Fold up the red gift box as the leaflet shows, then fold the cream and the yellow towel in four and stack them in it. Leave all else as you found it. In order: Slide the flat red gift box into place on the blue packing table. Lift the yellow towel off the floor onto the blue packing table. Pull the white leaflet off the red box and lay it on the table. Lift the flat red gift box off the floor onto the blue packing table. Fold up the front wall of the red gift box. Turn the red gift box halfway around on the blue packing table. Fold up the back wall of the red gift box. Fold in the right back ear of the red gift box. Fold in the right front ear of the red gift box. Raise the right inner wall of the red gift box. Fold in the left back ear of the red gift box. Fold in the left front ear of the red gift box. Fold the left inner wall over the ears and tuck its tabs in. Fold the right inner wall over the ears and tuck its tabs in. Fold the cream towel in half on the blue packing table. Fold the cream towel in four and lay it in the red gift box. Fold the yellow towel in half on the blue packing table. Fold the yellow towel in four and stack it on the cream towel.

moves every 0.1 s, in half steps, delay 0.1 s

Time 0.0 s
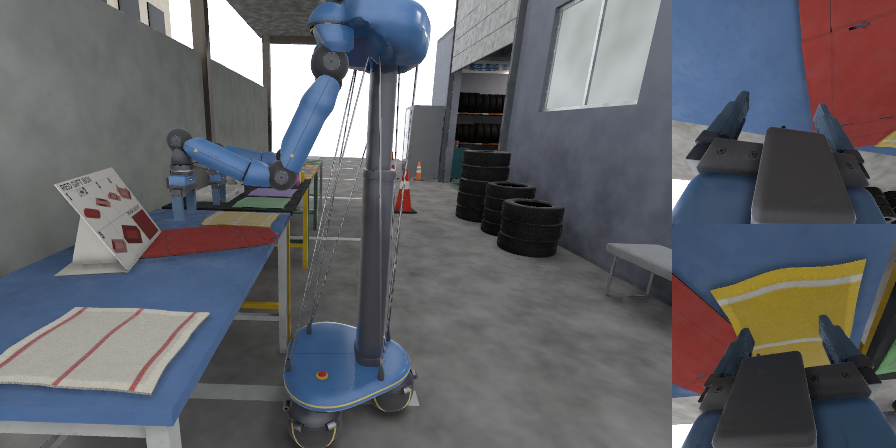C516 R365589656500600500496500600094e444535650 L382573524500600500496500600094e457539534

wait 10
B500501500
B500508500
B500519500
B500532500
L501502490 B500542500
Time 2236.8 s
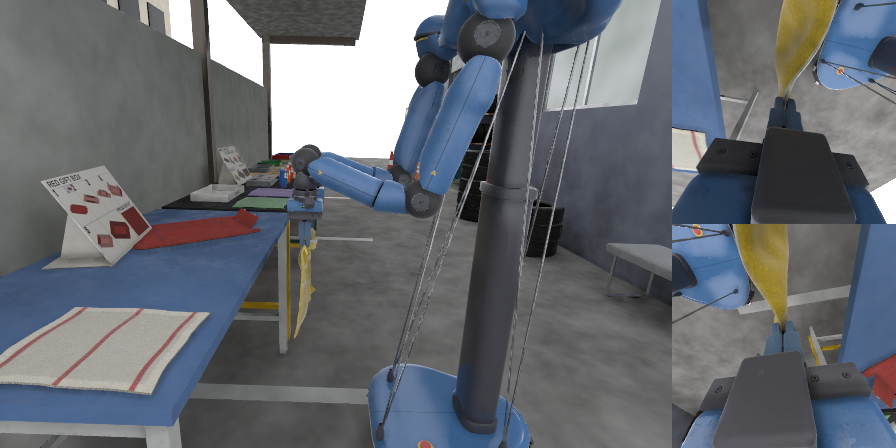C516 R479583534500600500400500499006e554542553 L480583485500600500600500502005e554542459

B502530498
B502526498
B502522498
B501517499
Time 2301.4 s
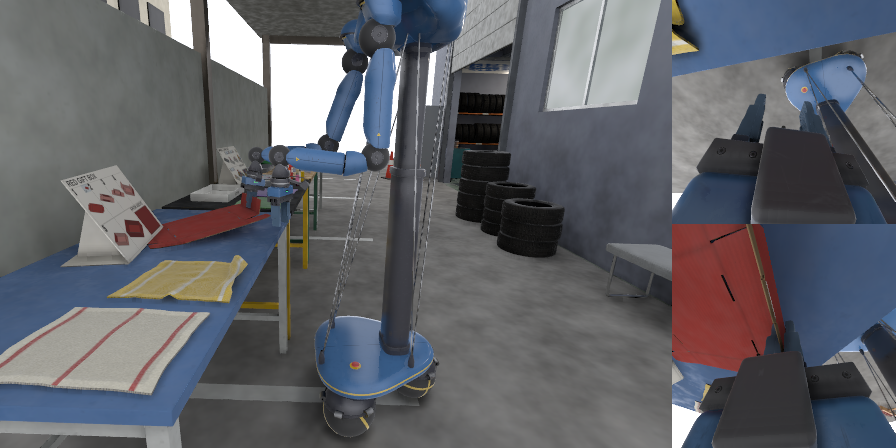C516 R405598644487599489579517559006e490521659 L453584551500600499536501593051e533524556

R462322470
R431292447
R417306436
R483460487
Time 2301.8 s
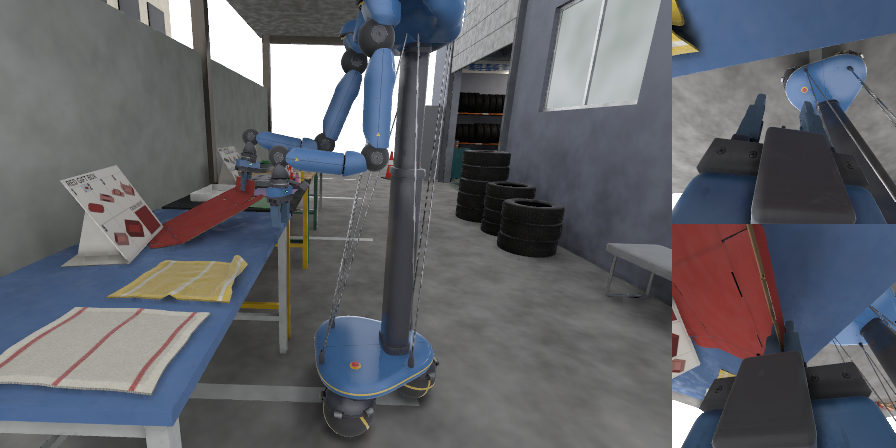C516 R394560635487599489579517559006e476515655 L453585551500600500536500593051e533524556

R560636547
R575704559
R554696544
R531642523
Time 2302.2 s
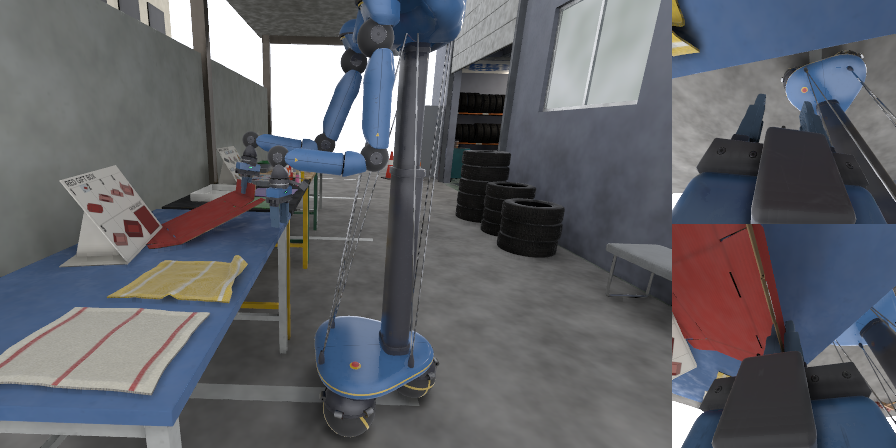C516 R402585642487598489579517559006e489520659 L453585551500600500536500593051e533524556

R502498499
R477366482
R450306463
R419284435
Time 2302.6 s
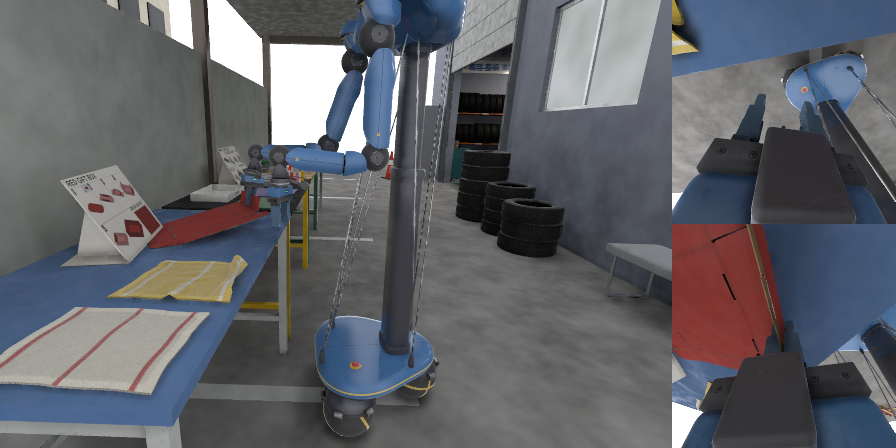C516 R401578641487599489579517559006e486519658 L453585551500600500536500593051e533524556

R438358451
R520540516
R572674558
R569702553
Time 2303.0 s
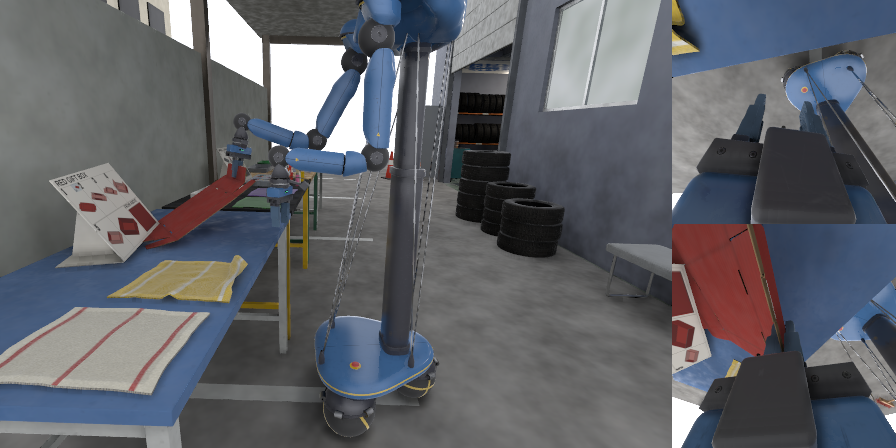C516 R397568637487599489579516559006e486519658 L453585550500600500536500593051e533525556

R546690535
R520590513
R490434492
R468334475
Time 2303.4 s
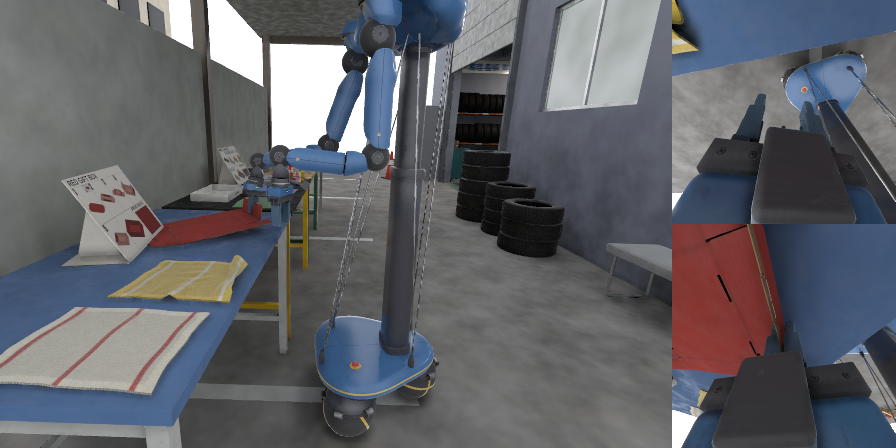C516 R404594643486598489579517559006e490521659 L453585551500600499536501593051e533524556

R438296451
R412288432
R467426474
R551610539
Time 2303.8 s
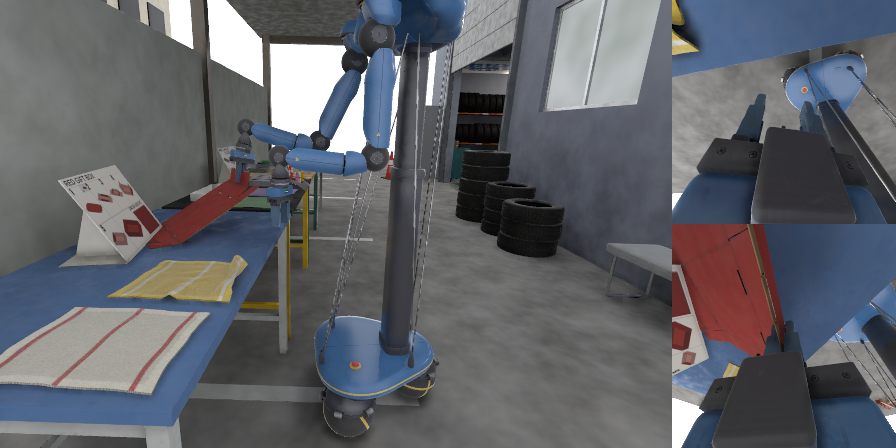C516 R390553633486598489578518560006e476515655 L453585551500600500536500593051e533524556

R579700561
R558698546
R536662527
R508528505
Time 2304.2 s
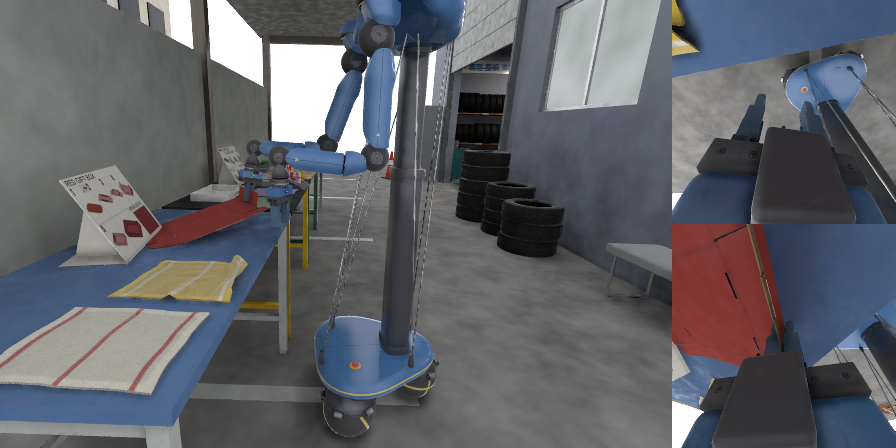C516 R404593643486598489579517559006e489521659 L453584551500600499536501593051e533524556

R480386484
R455312467
R425288441
R426330443
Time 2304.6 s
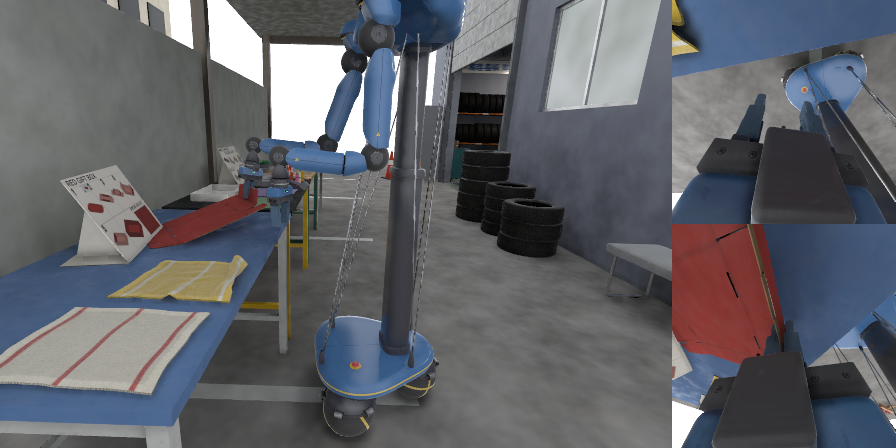C516 R398569638487599490579517559006e481517656 L453585551500600500536500593051e533524556

R500498500
R568656554
R574704557
R551694539
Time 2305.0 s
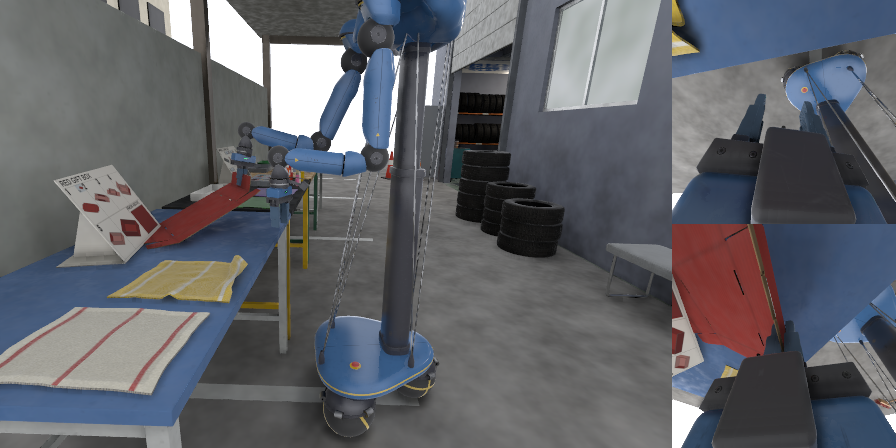C516 R400577640487599490579517560006e488520659 L453585550500600500536500593051e533525556

R525618517
R495466496
R472350478
R446300456
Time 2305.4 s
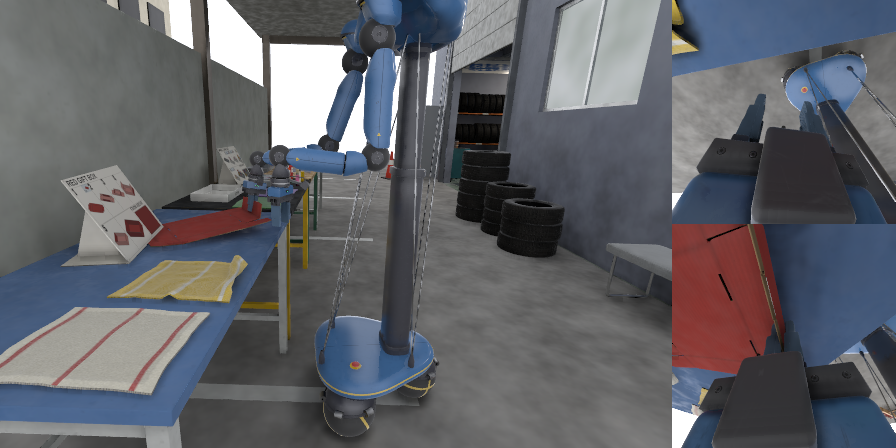C516 R403587642486598489578517560006e489520659 L453585551500600499536500593051e533524556

R414282431
R452390462
R537578529
R576692561
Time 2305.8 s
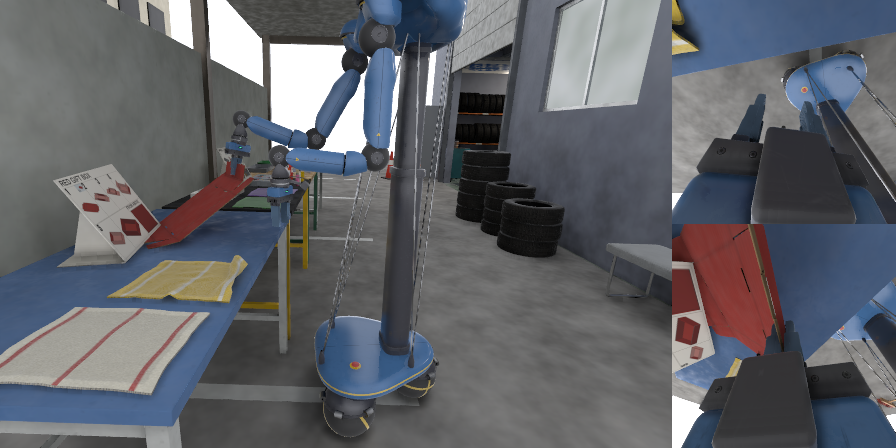C516 R393558634487599489579517560006e481517657 L453585550500600500536500593051e533525556

R563700550
R542678533
R514560510
R484408486
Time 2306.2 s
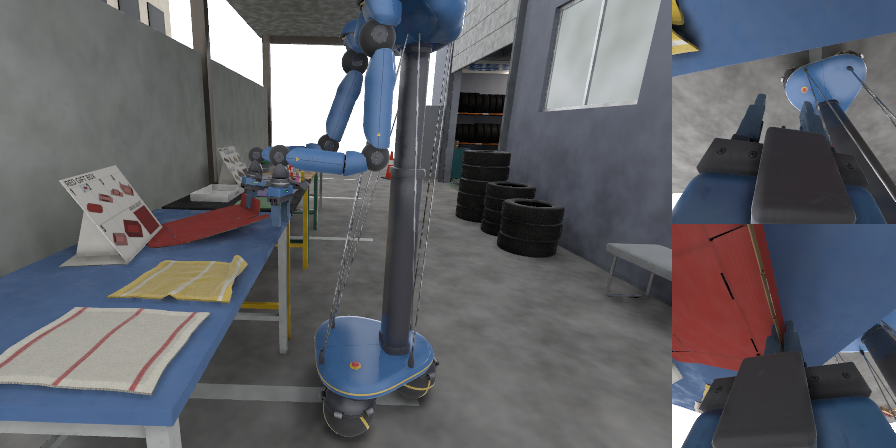C516 R405598644486599490579517559006e490521659 L453584551500600499536501593051e533524556

R462322470
R432290446
R416306435
R483462487
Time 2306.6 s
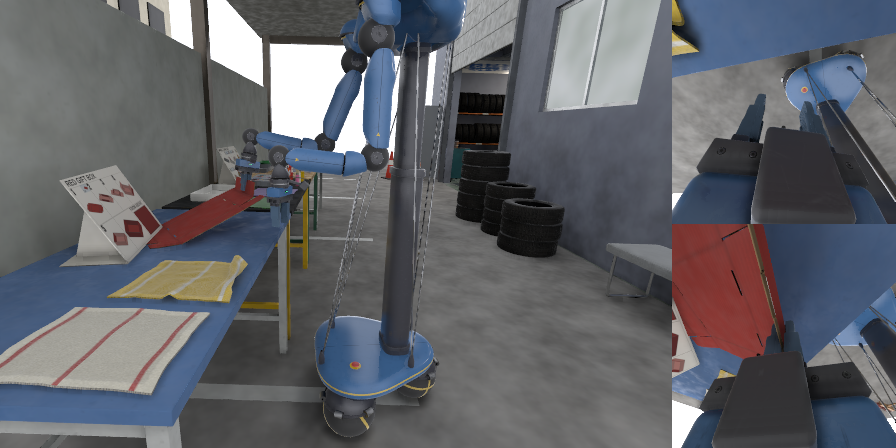C516 R394560635486598489578517559006e476515655 L453585551500600500536500593051e533524556

R559634548
R576704561
R556696543
R536666527
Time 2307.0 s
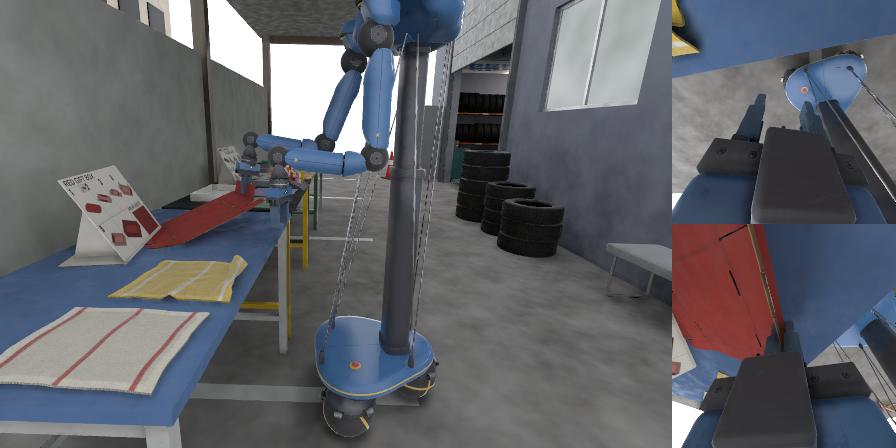C516 R401580641486599490579517560006e488520659 L453585550500600500536500593051e533525556

R519594512
R506530501
hold
hold
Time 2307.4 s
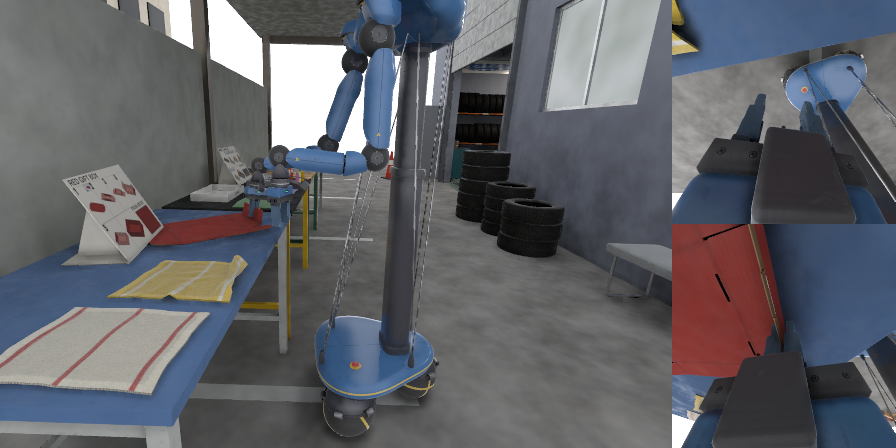C516 R405603644486599490579517559006e489520659 L453585551500600500536500593051e533524556

hold
hold
R486420490
R473338479
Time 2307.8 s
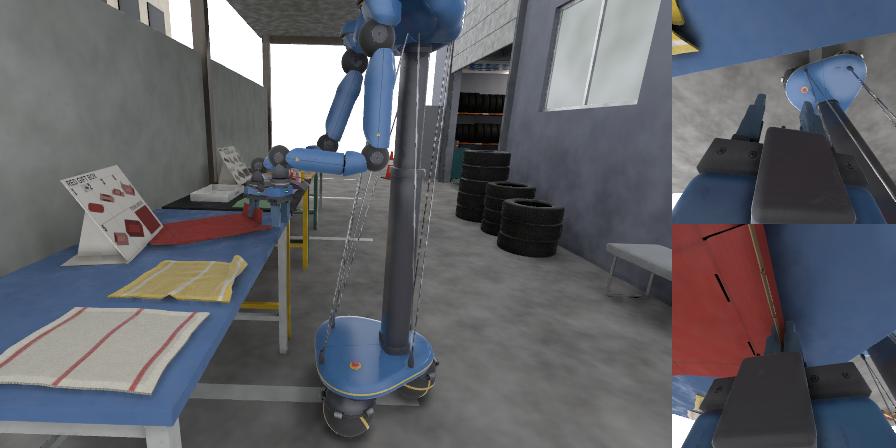C516 R405601644486599490579517559006e490521659 L453585551500600499536500593051e533525556

R457302466
R428288442
R426330440
R502500499
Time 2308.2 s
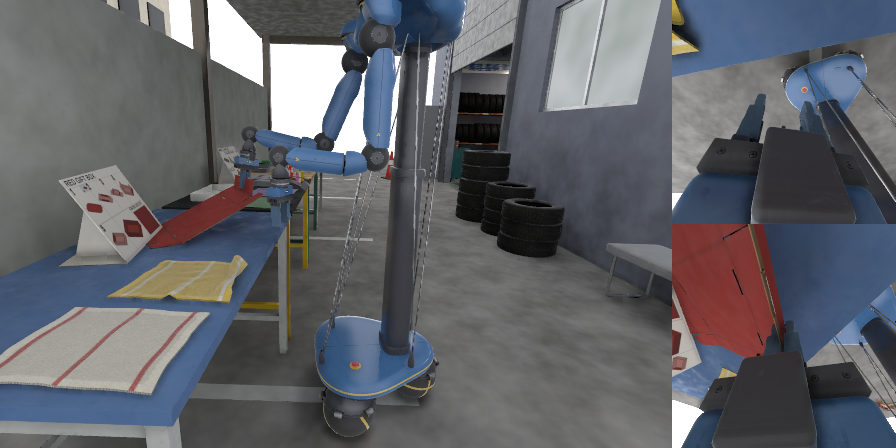C516 R393557634486598489579517559006e476515655 L453585551500600499536500593051e533524556

R569658553
R576708556
R555700538
R525608517500502500500
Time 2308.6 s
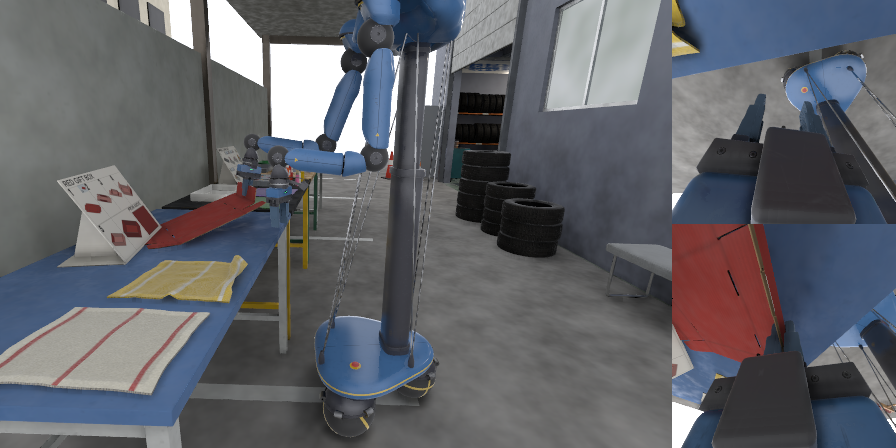C516 R403588641486598489579517559006e490521659 L453585551500600499536500593051e533524556

R495452492
R471342476
R442300454
R414286431
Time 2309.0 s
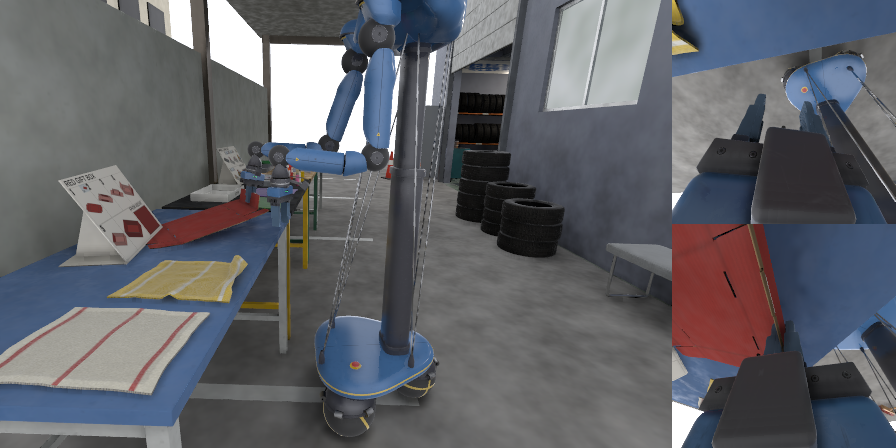C516 R401575639486599490579517559006e485519657 L453585551500600500536500593051e533524556

R461408468
R546596535
R581698560
R562702546
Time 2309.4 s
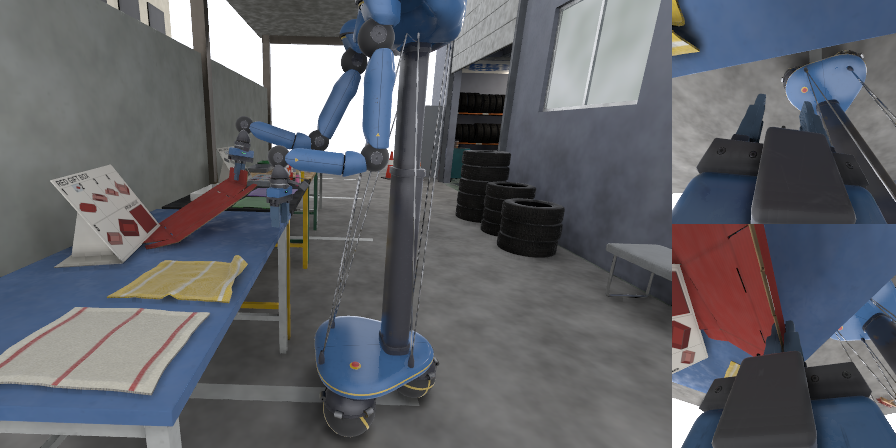C516 R397566636487599489579517559006e483518657 L453585550500600500536500593051e533525556

R539670528
R509532504
R481380481502502499500
R453304463
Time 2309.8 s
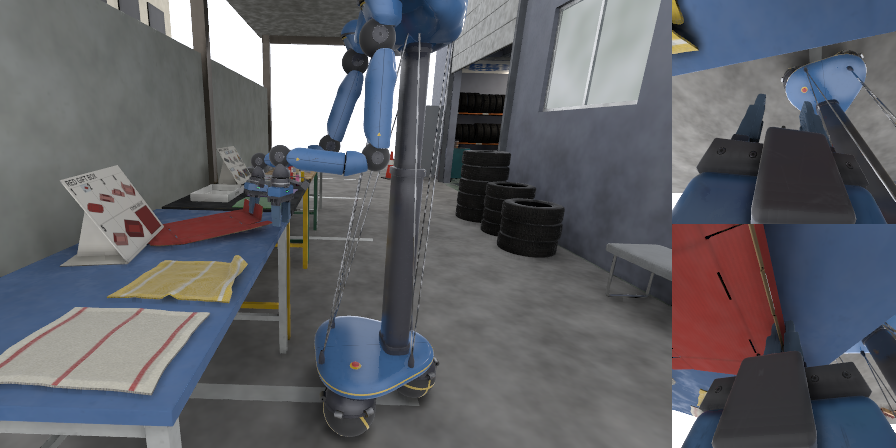C516 R405590641486598489579517559006e491521659 L453585551500600499536501593051e533524556

R421284439
R431344447
R511518507
R572666554
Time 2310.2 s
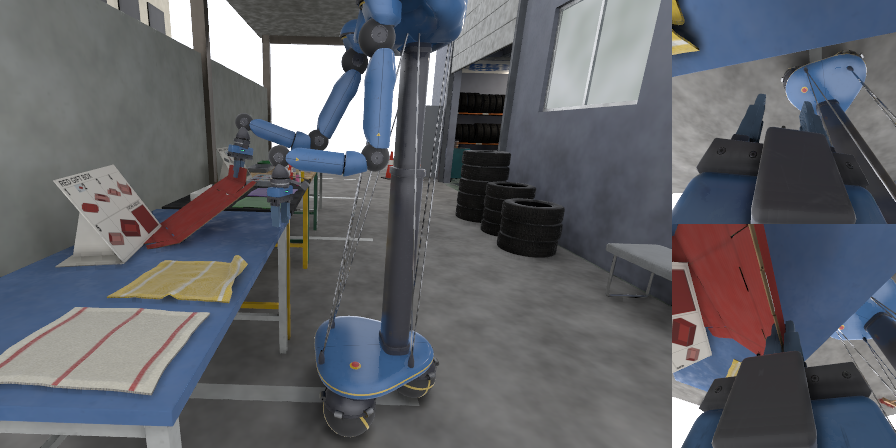C516 R393556632486599490579517558006e480517656 L453585550500600500536500593051e533524556

R572708554
R551698536
R523592514
R491430489
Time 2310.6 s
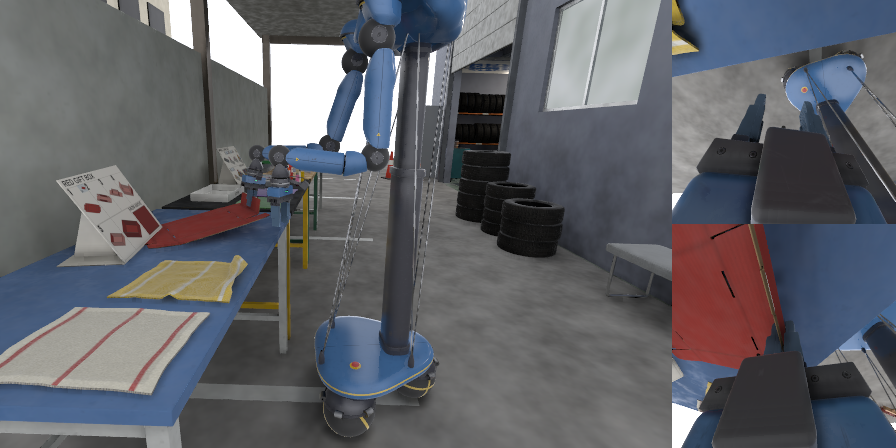C516 R407598642486599490580517558006e492521659 L453584551500600499536501593051e533524556

R463326471
R434290447500502500500
R413296434
R475444480
